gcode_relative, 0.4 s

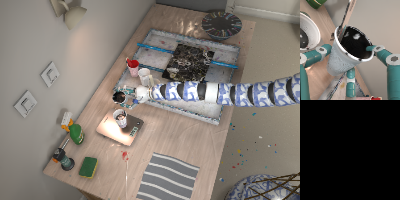R 979 -81 165, 93 17 -34, 32 -82 47, 61, tips 0 -45 146, 35 22 150, -24 16 149. Camera 507 537 1164, 27 -52 -81, -92 -38 -6

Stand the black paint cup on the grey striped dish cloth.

G91 G1 X-15.9 Y12.4 Z25.9 A1.5 B0.6 C0.8 S46.4
